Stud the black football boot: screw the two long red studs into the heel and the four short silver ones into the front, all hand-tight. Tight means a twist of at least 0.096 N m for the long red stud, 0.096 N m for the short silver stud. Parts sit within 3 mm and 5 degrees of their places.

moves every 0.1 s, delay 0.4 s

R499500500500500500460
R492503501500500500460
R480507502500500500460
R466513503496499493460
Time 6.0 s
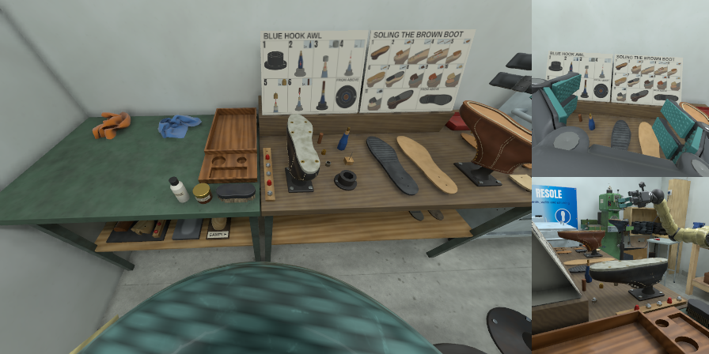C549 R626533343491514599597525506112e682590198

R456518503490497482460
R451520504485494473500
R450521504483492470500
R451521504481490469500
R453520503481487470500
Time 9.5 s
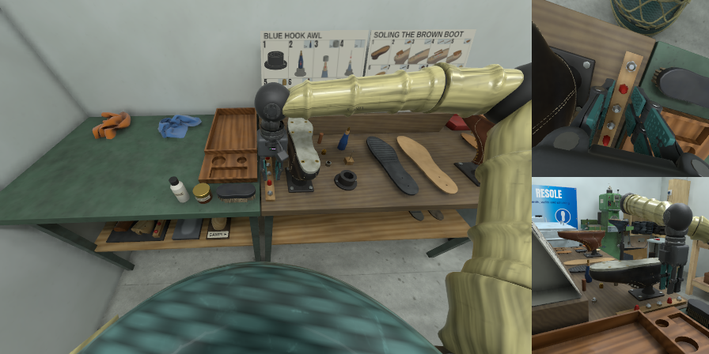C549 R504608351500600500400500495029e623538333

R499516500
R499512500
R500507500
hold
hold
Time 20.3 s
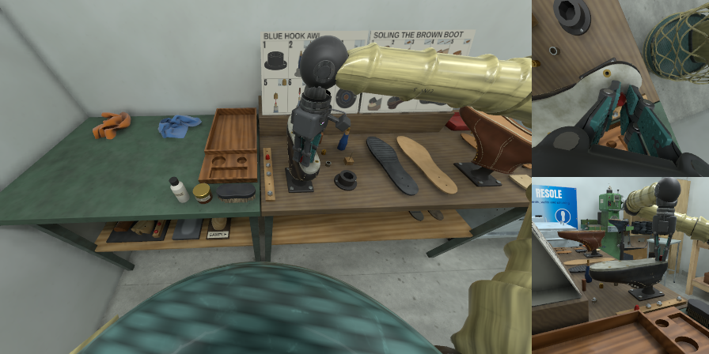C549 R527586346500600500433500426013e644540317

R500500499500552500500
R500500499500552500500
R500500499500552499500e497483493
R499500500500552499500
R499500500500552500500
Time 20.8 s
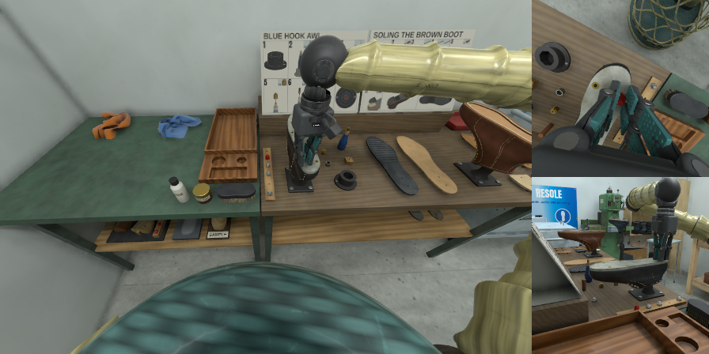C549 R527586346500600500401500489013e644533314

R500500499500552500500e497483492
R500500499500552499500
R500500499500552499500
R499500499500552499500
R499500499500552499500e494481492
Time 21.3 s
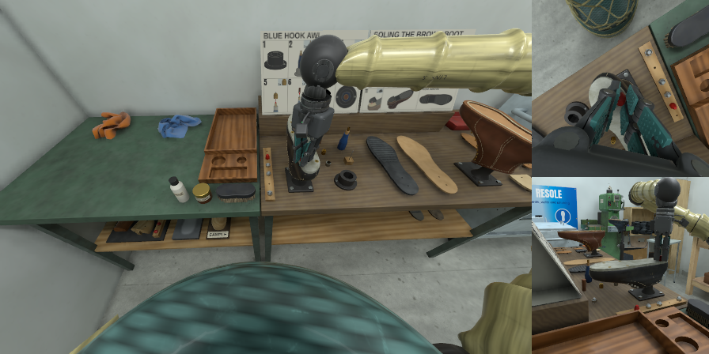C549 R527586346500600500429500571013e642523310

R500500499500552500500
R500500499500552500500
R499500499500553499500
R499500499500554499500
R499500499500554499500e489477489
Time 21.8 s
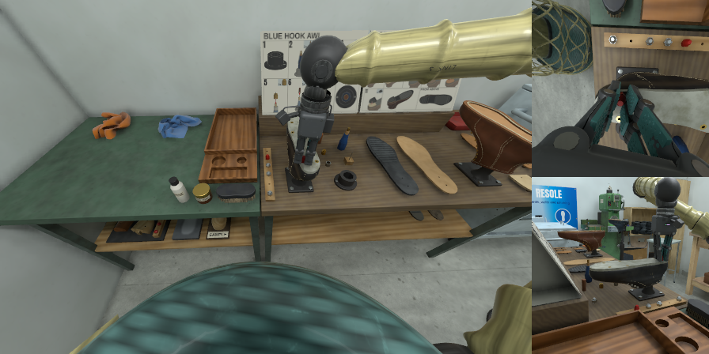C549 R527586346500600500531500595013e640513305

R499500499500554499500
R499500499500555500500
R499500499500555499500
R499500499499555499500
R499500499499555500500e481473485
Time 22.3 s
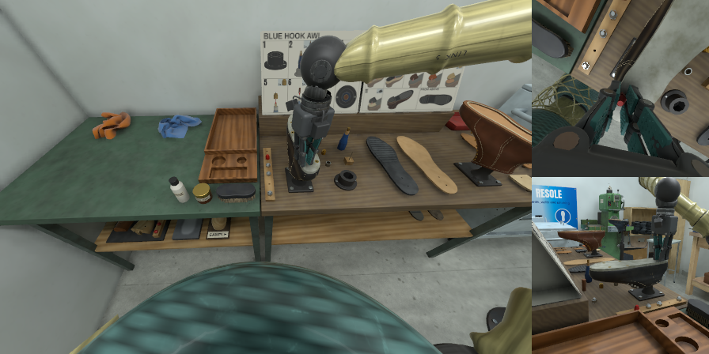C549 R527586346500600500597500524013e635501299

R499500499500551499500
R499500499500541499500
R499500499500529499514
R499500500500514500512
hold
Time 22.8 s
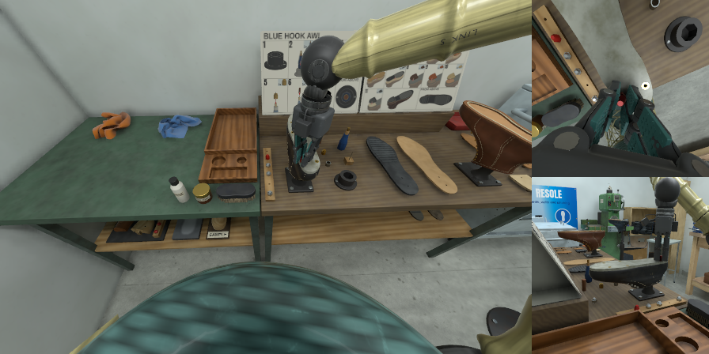C549 R527587346499600500569500428013e626486290

R500499500500500500500
R500499500500493500500
R500500500500472500500
R500501500500453500500e523528517
R500501500500446500500
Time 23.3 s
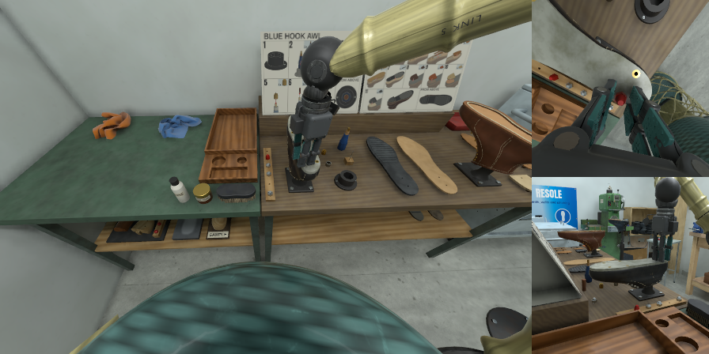C549 R527587346500600500530500405025e619478286

R500500500500446500500
R499500499500446500500
R499501500500445500500
R500501500500445500500
R500500500499445500500e514528515
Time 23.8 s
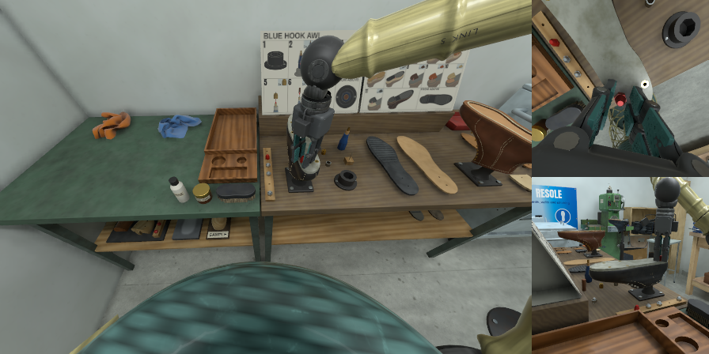C549 R527586346500600500579500439025e627488292

R500500500499445500500
R500500500500446500500
R499500500500447500500
R499500500500448500500
R500501500499448500500e508523511
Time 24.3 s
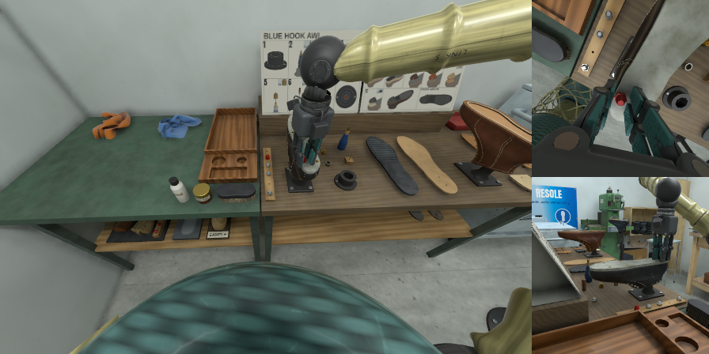C549 R527586346500600500596500528025e636503300

R500501500499448500500
R499500500500448501500
R499500500500448501500
R500500499500448500500e504521510
R500500500500448500500
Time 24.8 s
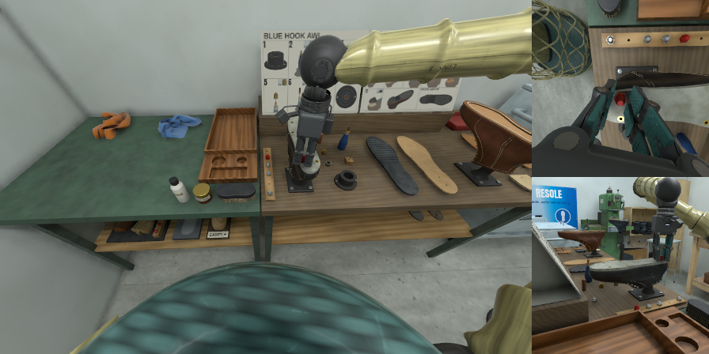C549 R527586346500600500517500599025e640515306

R499500500500448500500
R499500500500448500500
R499500500500448500500e501519509
R500501500500448500500
R500501500500448499500
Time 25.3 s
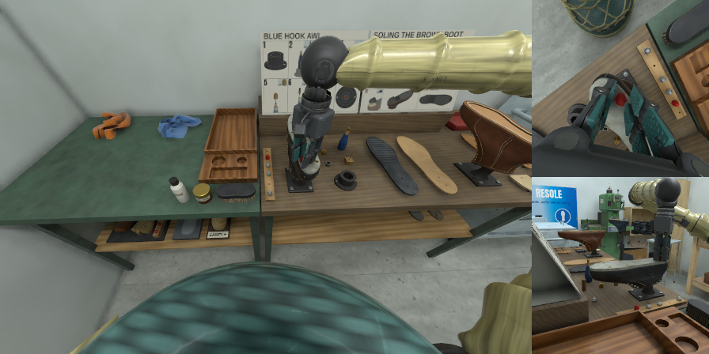C549 R527587346500600500426499568025e643526311

R499500499500448499500
R499500500499454500500e500517507
R500500500499464500500
R500500500500477500500
hold
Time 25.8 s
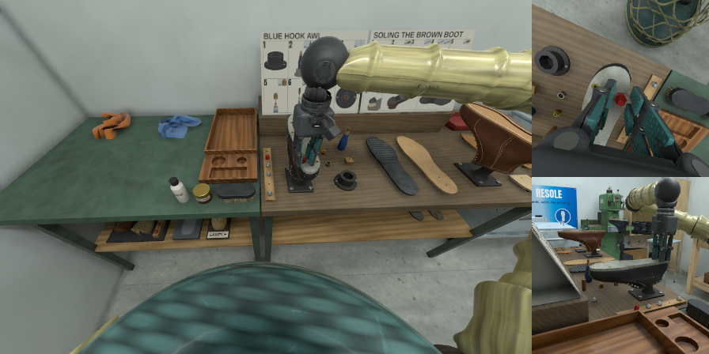C549 R527587346500600500403500475025e644535315

R499500500500498500500
hold
R500500500500500500475
hold
hold
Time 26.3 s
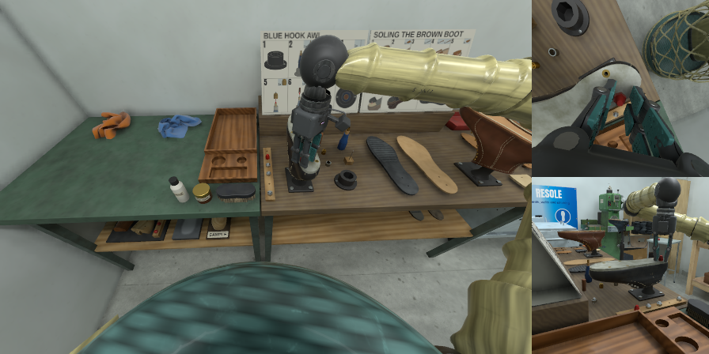C549 R527586346500600500432500427025e644541317

hold
hold
hold
hold
hold
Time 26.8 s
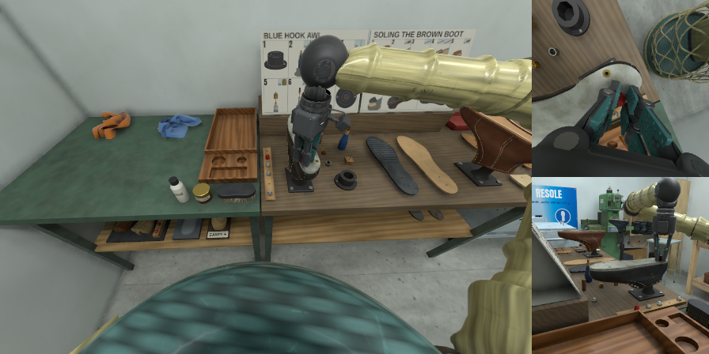C549 R527586346500600500432500426013e644541317

hold
R499500500500522500500
R499500500500545500500e500487495
R499500500500552500500
R500500500500552500500
R500500500500552499500e499483493
R499500500500552499500
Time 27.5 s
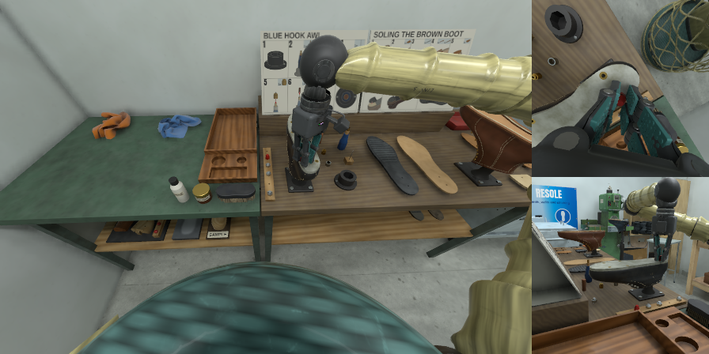C549 R527586346500600500417500444013e644539317

R499500500500552499500
R499500500500552499500e498483493
R500500499500552499500
R500500499500552500500
R499500499500552499500e496482493
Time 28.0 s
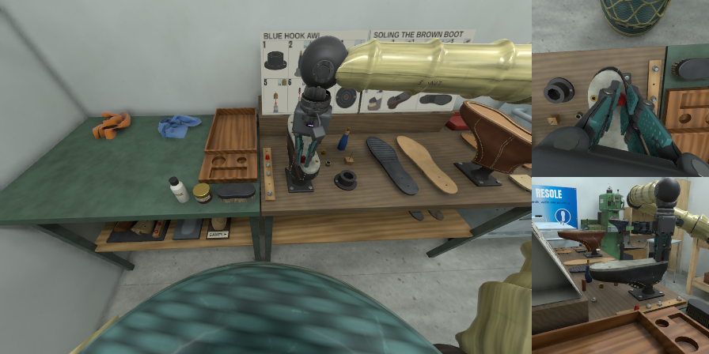C549 R527587346500600500408500539013e643530313

R499500499500552499500
R499500499500552500500
R499500499500552499500
R499500499500552499500e493480491
R499500499500552500500
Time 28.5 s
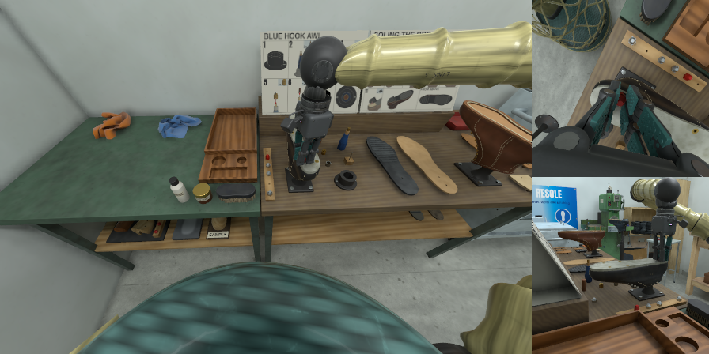C549 R527587346500600500483500599013e642520308

R499500499500553500500
R499500499500554499500
R499500499500554499500e489477489
R499500499500554499500
R499500499500555499500
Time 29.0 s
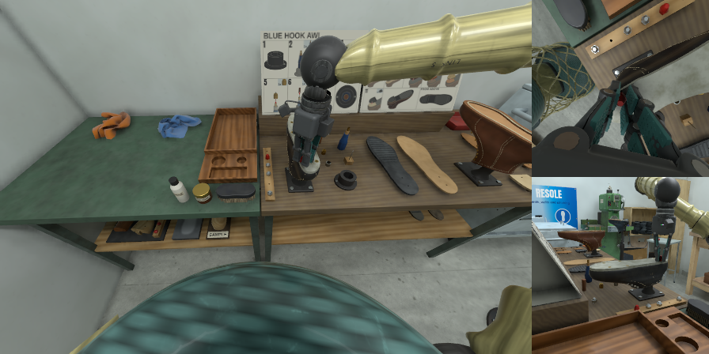C549 R527587346500600500574500568013e638509303

R499500499500555499500
R499500499500554499500
R499500499500554499500e481473486
R499500499500551499500
R499499500499541500500
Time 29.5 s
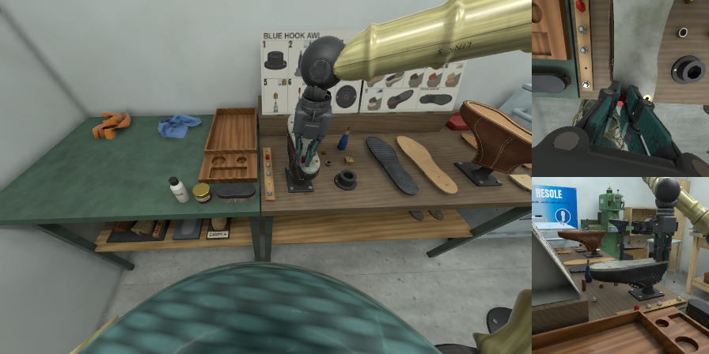C549 R527587346500600500598500480013e632495296

R499499500499527500514
R499499500500513499512
hold
R500500499500500500500
R501500500500493500500
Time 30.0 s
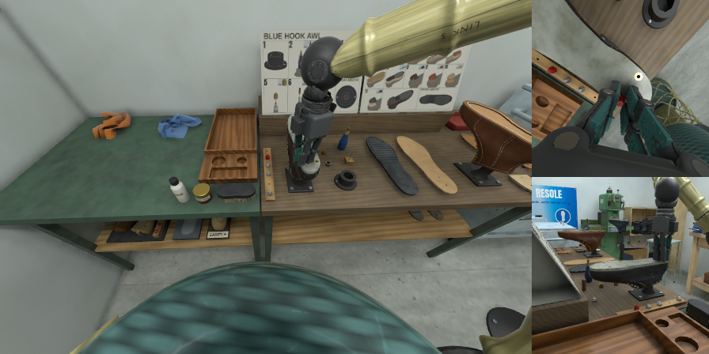C549 R527587346500600500537500407013e622482288

R500500500500472500500
R499501500499453500500
R500501500500446500500
R500500500500445501500
R499500499500445501500
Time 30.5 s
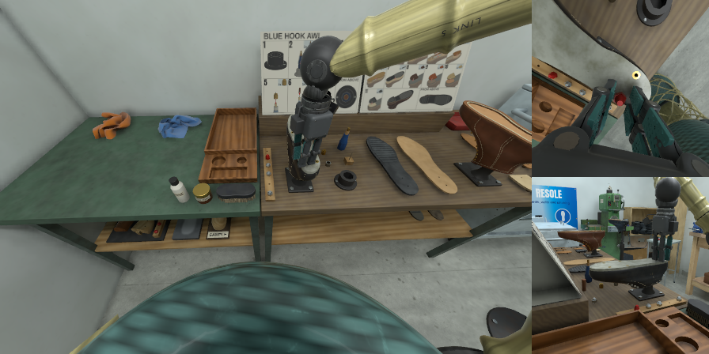C549 R527586346500600500540500408025e621480287

R500501500500446500500e517530516
R500500501500446500500
R500500500500445500500
R499500500500445500500
R499500500499446500500
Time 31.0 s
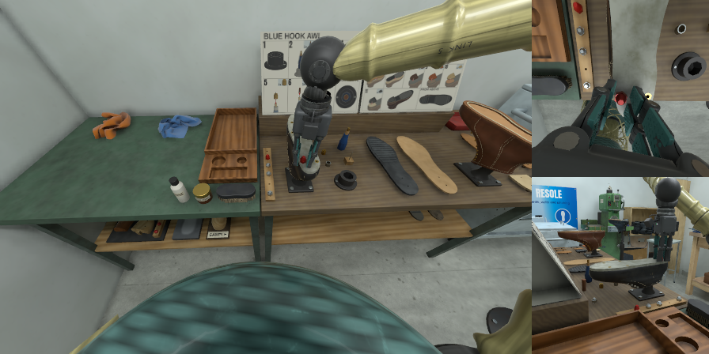C549 R527587346500600500597500476025e632495296

R500501500499447500500
R500501500500447500500e509524511
R500500500500448500500
R499500500500448500500
R499500500500448500500
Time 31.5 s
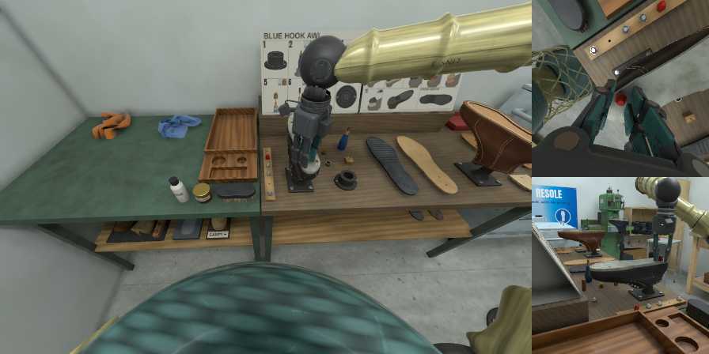C549 R527586346500600500562500578025e638508303

R500500499499448500500e505521510
R500500500499448500500
R500501501500448500500
R499500500500448500500
R499500499500448500500e502520509
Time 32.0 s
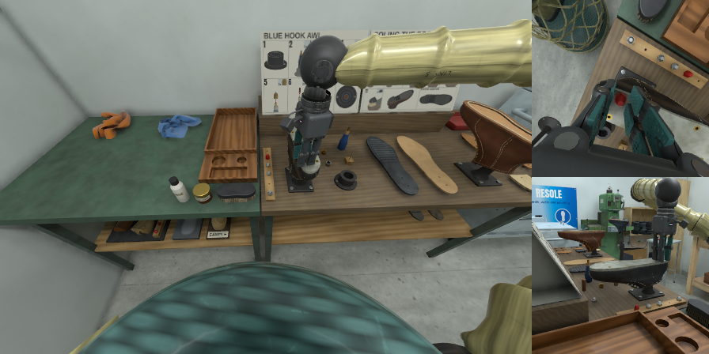C549 R527586346500600501477499597025e642519308

R500500500500448500500
R500501500499448500500
R499500500499448500500
R499500500500448500500e500518508
R500500500500453500500
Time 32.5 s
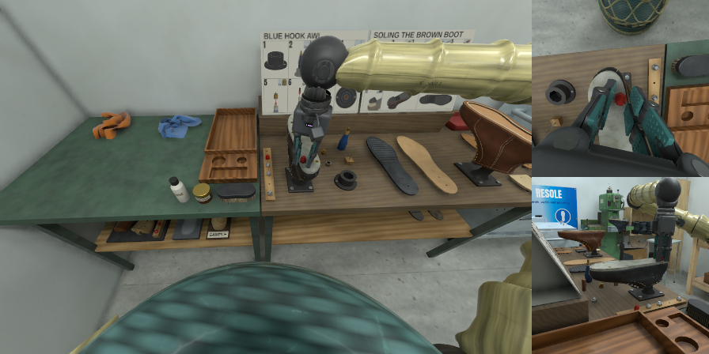C549 R527587346500600501403500524025e644530313

R500501500500461500500
R499500500500474500500
R499500500500489500500
hold
hold
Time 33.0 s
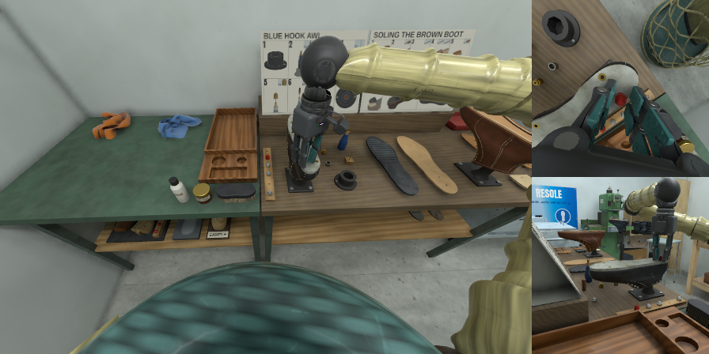C549 R527587346500600500423500436025e644540317

R499500499500500500475
hold
hold
hold
hold
hold
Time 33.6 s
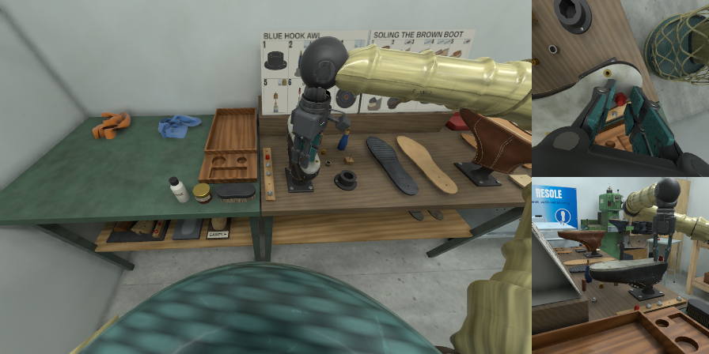C549 R527587346500600500435500424025e644541318

R499499500500522500500
R499499500500545500500e500487495
R499499499500552500500
R499499499500552500500
R499499499500552500500e499484493
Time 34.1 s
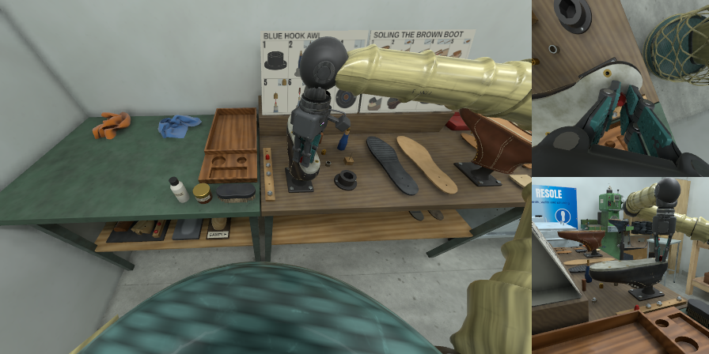C549 R527587346500600500432500427013e644541317

R499499499500552500500
R499499499500552499500
R499499499500552499500e497482493
R499499499500552500500
R499499499500553500500
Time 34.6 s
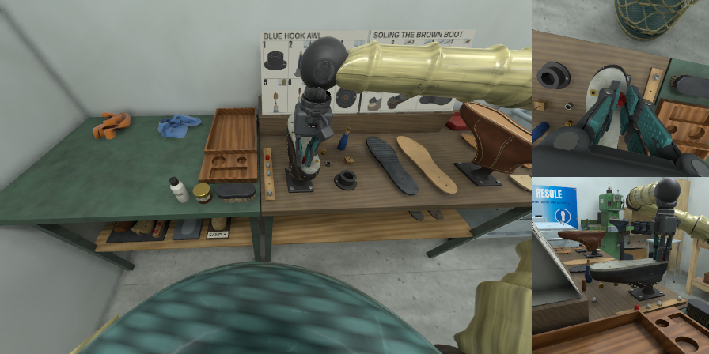C549 R527587346500600500401500517013e644533314

R499499499500553500500e496481492
R499499499500552500500
R499499499500552500500
R499499499500552500500e495481491
R499499499500552499500
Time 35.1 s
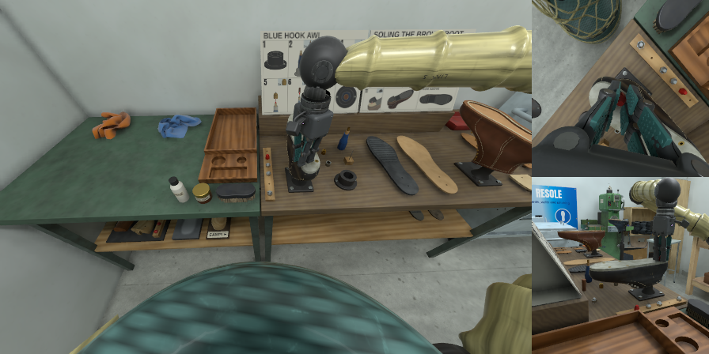C549 R527587346500600500461500592013e642523310

R499499499500552499500
R499499499500552500500
R499499499500554500500e492479489
R499499499500555499500
R499499499500555499500
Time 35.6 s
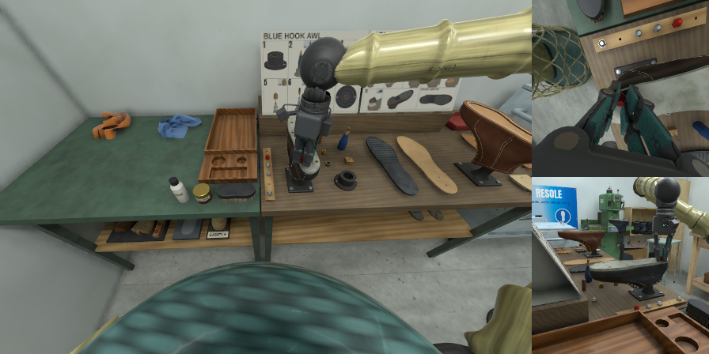C549 R527587346500600500556500583013e639512305

R499499499500554499500
R499499499500554499500e485475487
R499499499500555499500
R499499499500555500500
R499499499500552500500
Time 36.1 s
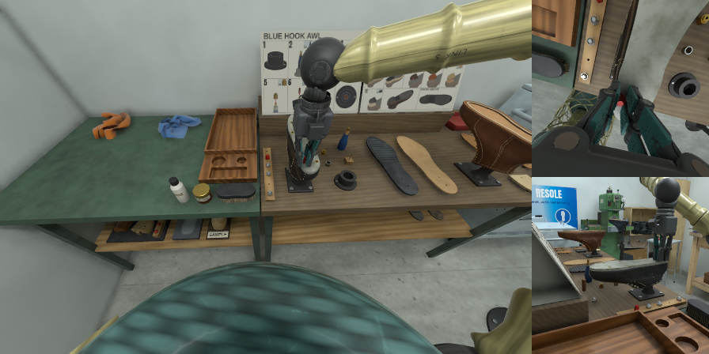C549 R527587346500600500600500494013e634500298

R499499499499543499500
R499499500499530499514
R499499500500515500512
hold
hold
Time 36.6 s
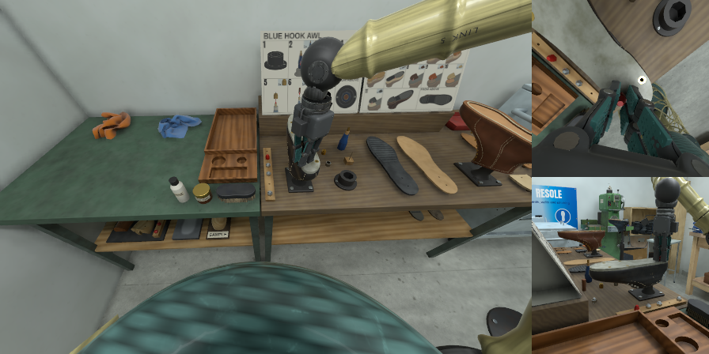C549 R527587346500600501556501417013e625485290

R500501500500493500500
R500500499500472500500
R500500499500453500500e522527517
R501501501500447500500
R500501501500445500500
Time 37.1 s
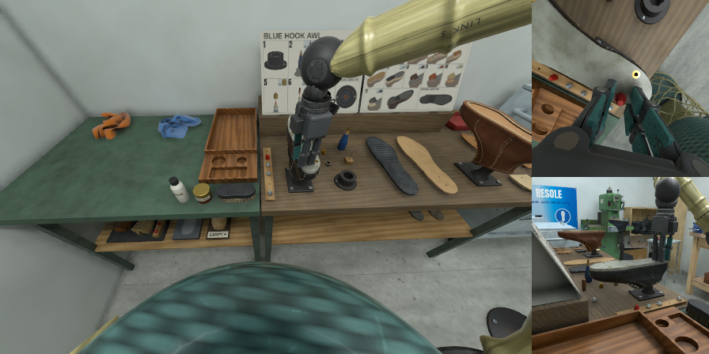C549 R527587346500600500532500405025e621480287

R499500500500445500500
R499500499500445500500
R500500500499446500500e514528515
R500500500500446500500
R500501500500445500500
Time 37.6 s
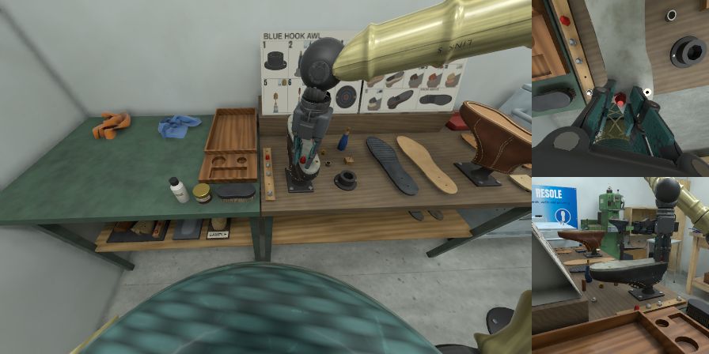C549 R527587346500600500590500456025e630493295

R499500500500445500500
R499500500499447500500
R500500500499448500500e508524511
R500500500500448500500
R499500500500448501500
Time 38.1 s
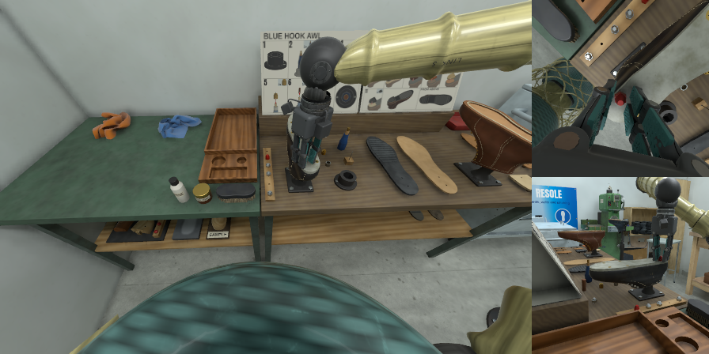C549 R527587346500600501576499564025e637507302

R499500500500448500500
R500501500500448500500
R500501500499448500500e504521510
R500500500499448500500
R499500500500448500500
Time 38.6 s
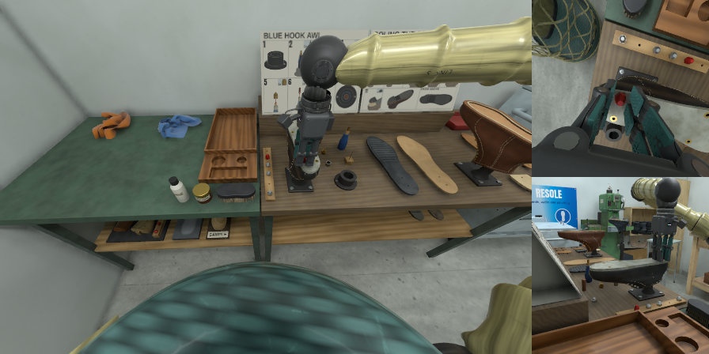C549 R527586346500600500487500599025e641518307

R499500499500448500500e502519509
R499500499500448500500
R500501501500448500500
R500500500500448500500
R499500500500448500500e500518508
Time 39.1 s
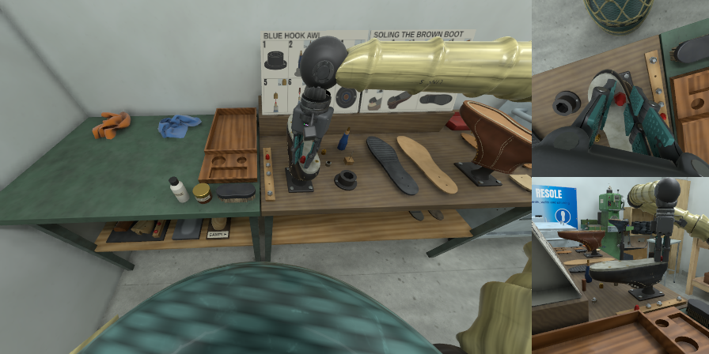C549 R527587346500600500414500552025e643529312

R499500500500453500500
R499501500500461500500
R500500499500474500500
R500499499500489500500
hold
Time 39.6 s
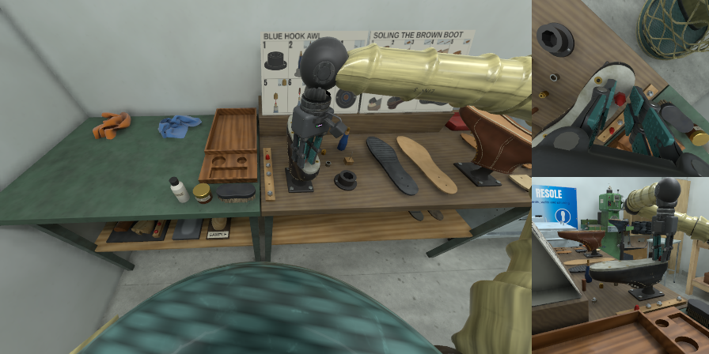C549 R527587346500600500414500448025e644539316

R499500500
R499500500500500499475
hold
hold
hold
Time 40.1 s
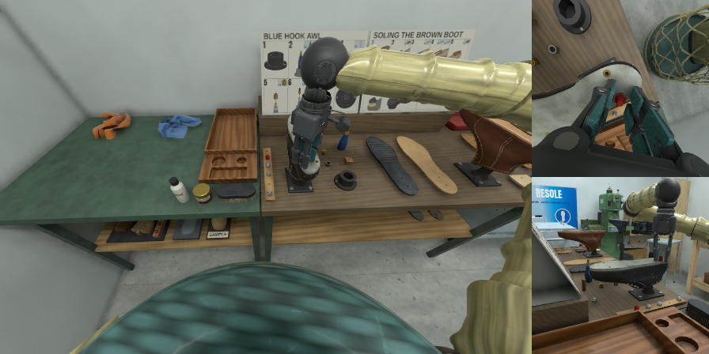C549 R527587346500600500435500424025e644542317

hold
hold
hold
hold
R499500500500523500500
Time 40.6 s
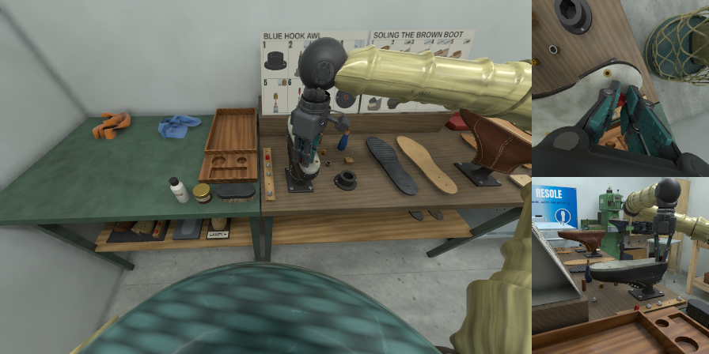C549 R527587346501600500435501424013e644542318

R499500500500545500500e501489495
R499500499500551500500
R499500499500552500500
R499500499500552500500e500484493
R499500499500552500500
R499500499500552500500
R499500499500552500500e498483492
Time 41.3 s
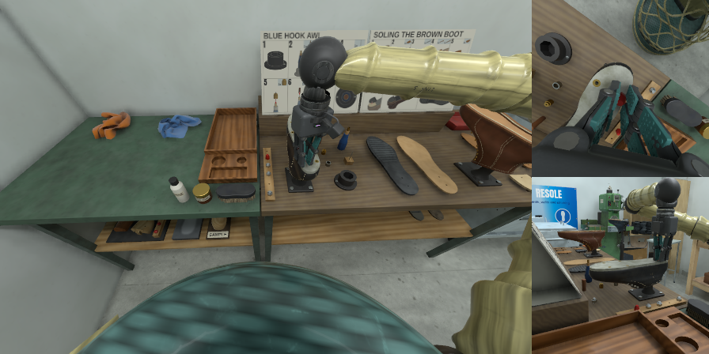C549 R527587346500600500403500477013e644537316

R499500499500552500500
R499500499500552500500e497484493
R499500499500552499500
R499500499500552499500
R499500499500552499500
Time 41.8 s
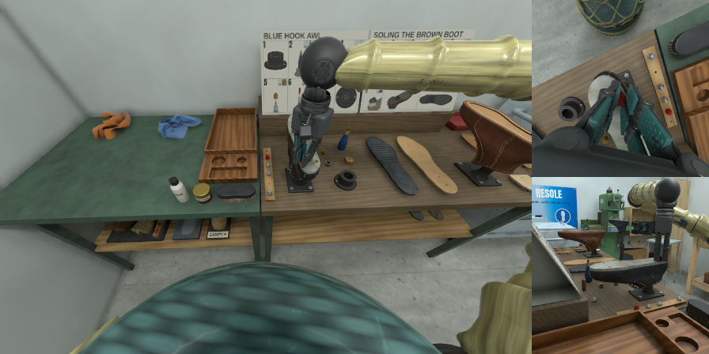C549 R527587346500600500428500569013e643528312

R499500499500552499500e495481491
R499500499500552499500
R499500499500552499500
R499500499500552499500e493479491
R499500499500552499500
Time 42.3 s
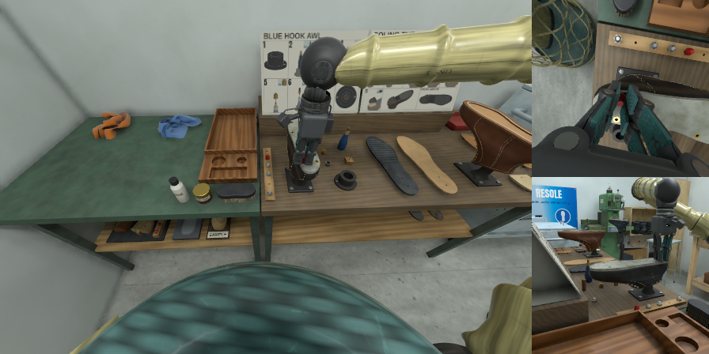C549 R527587346500600500519500598013e641517307

R499500499500553499500
R499500499500553499500
R499500499500552499500e488477488
R499500499500550499500
R499500499500539500500
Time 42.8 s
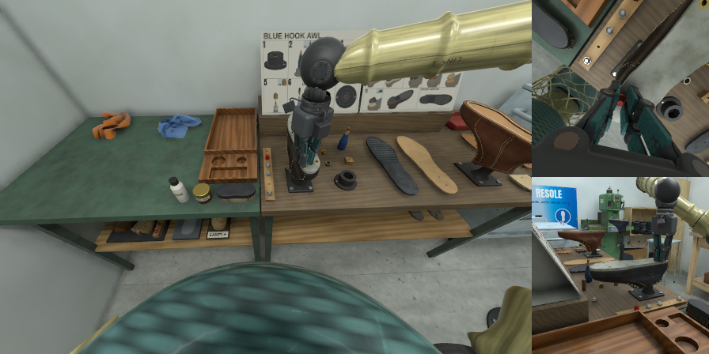C549 R527587346500600500593500537013e637506302

R499500499500526500500
R499500500500513500500
hold
R499500500500502500500
hold
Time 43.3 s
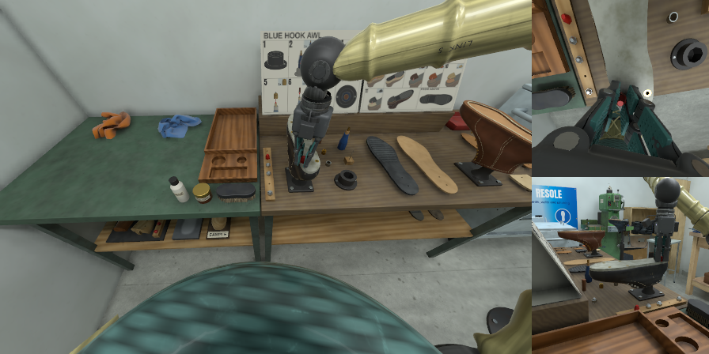C549 R527587346500600500589500455014e631494295

hold
R499500500500501500514
R499500500500501500511
hold
hold
hold
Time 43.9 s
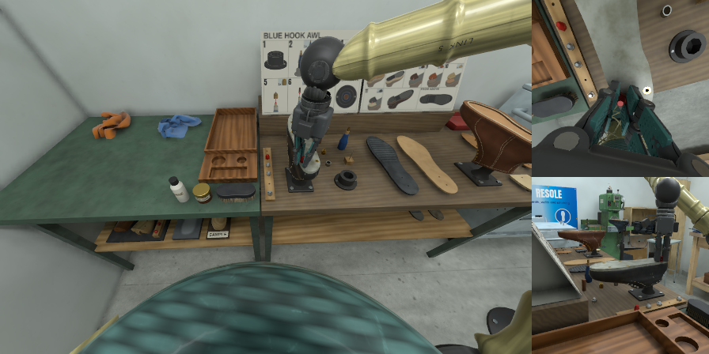C549 R527587346500600500586500449014e630492294

hold
R500488499500492500504
R499477501500482500500
R493477510500467500500
R486485521499455500500
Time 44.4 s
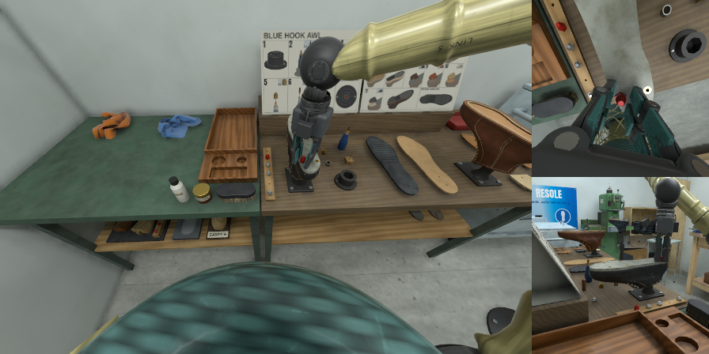C549 R527587346500600500586500448025e630492294

R481498529499449500500e492525537
R480507531500447500500e489529541
R480511530500447500500e487529539
R479512529500448500500
R480512528501449501500
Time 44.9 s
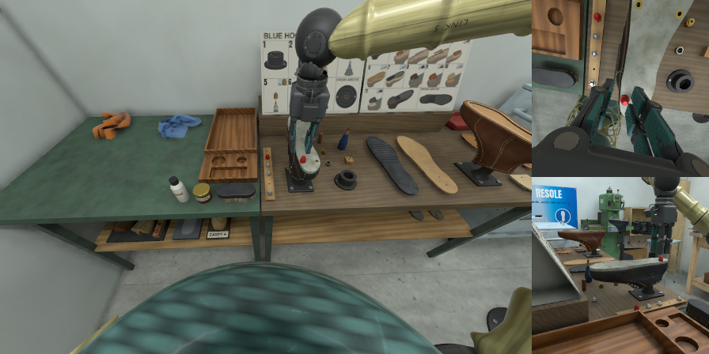C549 R524578351500600500600500493029e630496298

R482512527501450501500
R483513526500450500500
R483515525500450500500
R483518523501451501500
R486522521501451501500
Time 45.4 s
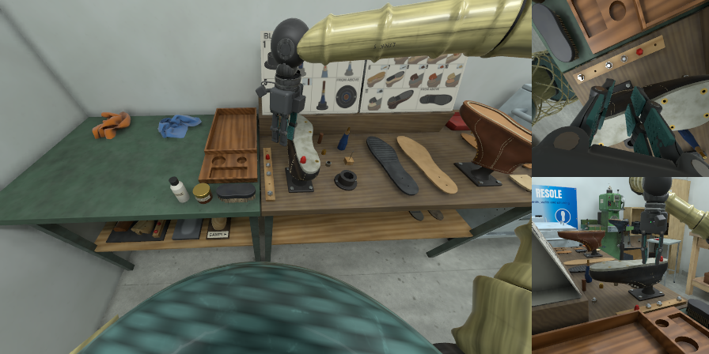C549 R513584368500600500553500585029e623511318

R488527517500449500500
R490531513500448500500e494534518
R493532509501448501500e497534515
R497531505501448501500e501529510
R499526501500449500500e501526508
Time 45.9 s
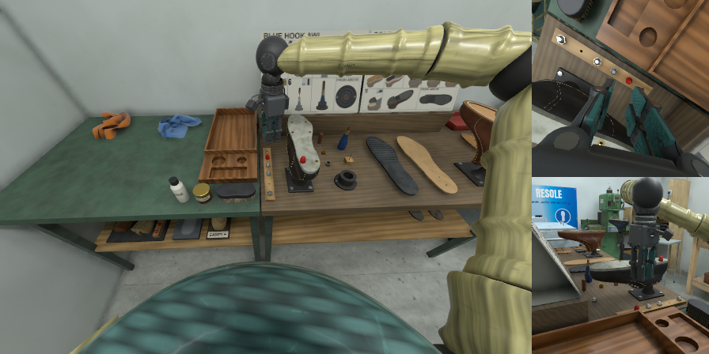C549 R504594381500600500461500592029e615526332

R499520499500450500500
R500512500500465500500
R500505500500485500500
hold
hold
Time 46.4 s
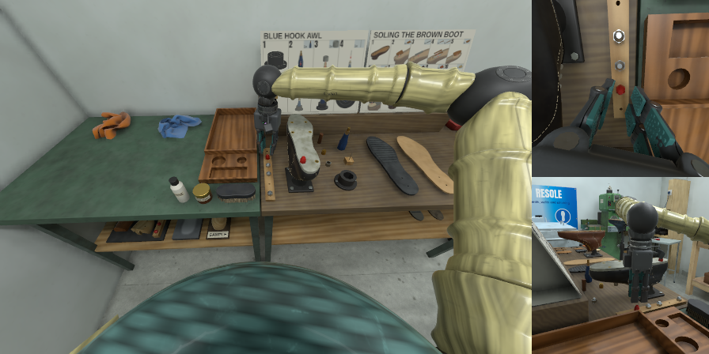C549 R502610384500600500402500518029e614543340

R500506500
R500513500
R500514500
R500511500
R500507500501501500500
